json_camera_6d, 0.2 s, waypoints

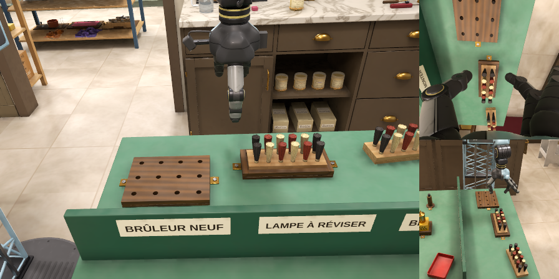R 54 -88 760, 4 81 59, 0 -59 81, 72, tips 0 -49 176, 30 124 157, 0 46 178, -30 121 160. Base. Camera 574, -4 -81 -59
{"arm": {"position": [0.054, -0.088, 0.760], "rotation": [-0.999, 0.028, 0.023, 0.002, -0.586, 0.810], "gripper": 0.072, "thumb": [0.000, -0.049, 0.176], "index": [0.030, 0.124, 0.157], "middle": [0.000, 0.046, 0.178], "ring": [-0.030, 0.121, 0.160]}, "base": [0.000, 0.000, 0.000]}

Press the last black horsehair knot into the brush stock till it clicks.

{"done": true}
